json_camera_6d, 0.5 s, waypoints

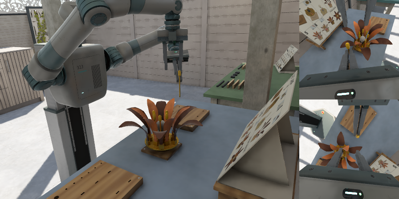R 109 -150 1028, 6 93 35, 99 -1 -13, 54. L 148 -102 1123, 6 89 -45, -100 7 0, 5. Base. Camera 578, -5 -94 -34
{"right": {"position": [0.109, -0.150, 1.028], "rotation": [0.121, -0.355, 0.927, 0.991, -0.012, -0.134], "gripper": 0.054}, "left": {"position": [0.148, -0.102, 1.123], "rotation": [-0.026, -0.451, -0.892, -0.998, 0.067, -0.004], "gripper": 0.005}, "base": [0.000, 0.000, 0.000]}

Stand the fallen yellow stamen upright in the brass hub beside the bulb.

{"right": {"position": [0.141, -0.169, 1.081], "rotation": [-0.022, -0.341, 0.940, 0.998, -0.064, 0.000], "gripper": 0.054}, "left": {"position": [0.148, -0.102, 1.122], "rotation": [-0.027, -0.451, -0.892, -0.998, 0.067, -0.004], "gripper": 0.000}, "base": [0.000, 0.000, 0.000]}
